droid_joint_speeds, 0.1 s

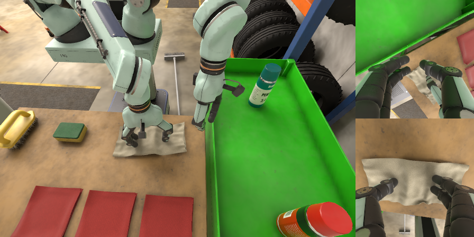R joints -56 89 -38 40 2 84 94, 576 300 823, 0 0 -100, 13 -99 0, 83, tips 0 -54 177, 15 52 178, -15 53 178. L joints 75 48 77 104 132 -83 23, 550 484 913, 14 0 -99, 91 -41 13, 23, tips 0 23 177, 15 -22 178, -15 -22 178. Torso joints 492. Camera 872 433 1345, -60 -6 -80, -8 100 -2

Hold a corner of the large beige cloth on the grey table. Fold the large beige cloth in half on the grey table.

[0.02, 0.04, -0.01, -0.11, -0.02, 0.07, 0.01, 0.50, 0.000, 0.025, 0.000, 0.000, -0.020, 0.000, 0.000, -0.027, -0.002, 0.00, 0.00, 0.00, 0.00, 0.00, 0.00, 0.00, 0.85, 0.000, 0.000, 0.000, 0.000, 0.000, 0.000, 0.000, 0.000, 0.000, 0.000]
